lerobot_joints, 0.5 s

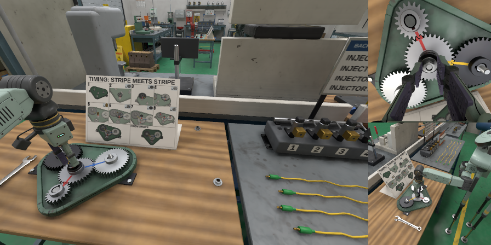R joints -106 112 86 87 68 95 -146, 504 465 90, 0 0 -100, 30 95 0, 27. Torso joints 587. Base. Camera 242 20 484, 80 18 -57, 22 -98 0
{"j1.pos": -105.6, "j2.pos": 111.9, "j3.pos": 85.8, "j4.pos": 87.2, "j5.pos": 68.3, "j6.pos": 94.8, "j7.pos": -145.7, "grip.pos": 22, "t1.pos": 587.1, "forward.pos": 0.0, "left.pos": 0.0, "turn_left.pos": 0.0}

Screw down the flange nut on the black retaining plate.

{"j1.pos": -105.6, "j2.pos": 110.8, "j3.pos": 84.7, "j4.pos": 87.3, "j5.pos": 69.4, "j6.pos": 95.9, "j7.pos": -133.7, "grip.pos": 13, "t1.pos": 587.1, "forward.pos": 0.0, "left.pos": 0.0, "turn_left.pos": 0.0}
